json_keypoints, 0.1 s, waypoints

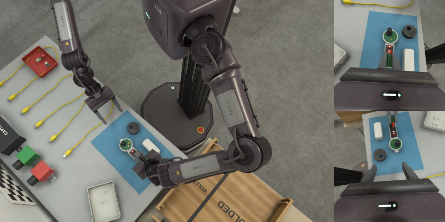R 402 75 943, -12 63 -77, 98 19 0, 73. L 389 283 909, 16 -63 -76, -97 -26 0, 13. Base. Camera 411 540 2033, -19 -31 -93, -86 51 1
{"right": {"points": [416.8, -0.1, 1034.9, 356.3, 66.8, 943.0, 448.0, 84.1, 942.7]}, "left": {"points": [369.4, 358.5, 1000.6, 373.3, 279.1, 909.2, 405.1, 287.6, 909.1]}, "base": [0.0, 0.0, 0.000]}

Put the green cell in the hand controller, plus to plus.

{"right": {"points": [416.1, -0.3, 1035.7, 355.8, 66.8, 943.8, 447.7, 83.5, 943.3]}, "left": {"points": [372.3, 347.5, 996.7, 382.4, 269.8, 905.2, 401.7, 275.0, 905.1]}, "base": [-0.6, 0.6, 0.000]}
